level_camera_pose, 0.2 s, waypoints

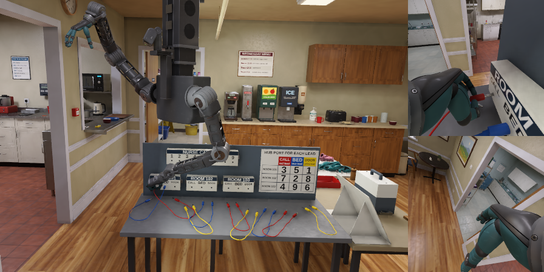R -650 -143 1640, 0 100 0, -71 0 -71, 96, tips 15 -12 123, 21 106 124, 4 106 125, -13 107 122. L -306 733 1868, -5 87 49, 99 0 10, 2, tips 13 -35 106, 19 -59 108, 6 -46 62, -11 -43 55. Base. Camera 812, 0 19 98, 100 -3 0
R338464660500600500429500429096t500500500i500500500m500500500r500500500 L423683717495587549599500510002t500500500i500500500m500500500r500500500 B500500500

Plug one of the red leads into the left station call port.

L423683717495587549599500510000t503491496i502512491
